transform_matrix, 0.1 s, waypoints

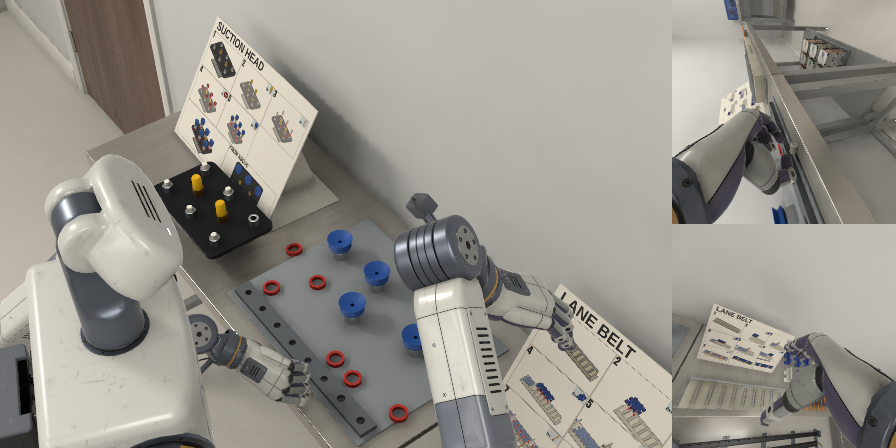R 500 -117 519, 0 0 -100, 100 0 0, 96, tips 15 -12 123, 21 106 124, 4 106 125, -13 107 122, -28 104 102. L 314 262 14, 73 26 -63, -33 94 0, 10, tips 18 -29 106, 17 -65 108, 6 -43 74, -10 -40 66, -21 -39 60. Base. Camera 122 -775 1445, 18 69 -70, 96 -28 -3
right matrix: -0.001 1.000 0.000 0.500 1.000 0.001 -0.001 -0.117 -0.001 0.000 -1.000 0.519; gripper: 0.096; thumb: 0.015 -0.012 0.123; index: 0.021 0.106 0.124; middle: 0.004 0.106 0.125; ring: -0.013 0.107 0.122; little: -0.028 0.104 0.102
left matrix: -0.600 -0.329 0.729 0.314 -0.207 0.944 0.256 0.262 -0.773 0.003 -0.635 0.014; gripper: 0.010; thumb: 0.018 -0.029 0.106; index: 0.017 -0.065 0.108; middle: 0.006 -0.043 0.074; ring: -0.010 -0.040 0.066; little: -0.021 -0.039 0.060
base: 0.000 0.000 0.000

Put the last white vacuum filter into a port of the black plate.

right matrix: 0.000 1.000 0.000 0.500 1.000 0.000 -0.001 -0.117 -0.001 0.000 -1.000 0.518
left matrix: -0.594 -0.334 0.731 0.313 -0.217 0.942 0.254 0.261 -0.774 -0.008 -0.633 0.001; gripper: 0.006; thumb: 0.018 -0.034 0.106; index: 0.018 -0.060 0.108; middle: 0.006 -0.044 0.074; ring: -0.010 -0.040 0.065
